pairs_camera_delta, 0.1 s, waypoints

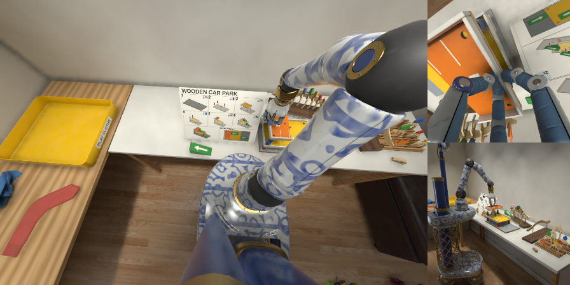R 280 -105 698, 9 40 91, -50 -78 39, 0, tips 0 -5 145, 10 6 146, -6 2 145. Base. Camera 785, 0 -40 -92

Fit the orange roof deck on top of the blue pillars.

position x=+0 y=+3 z=+1 rotation rx=-0.5 ry=+1.3 rz=+0.0 grip=+36 thumb thumb_x=+0 thumb_y=+27 thumb_z=-20 index index_x=-33 index_y=-20 index_z=-30 middle middle_x=+32 middle_y=-18 middle_z=-32 | base forward=+0 left=-1 turn_left=+0.0
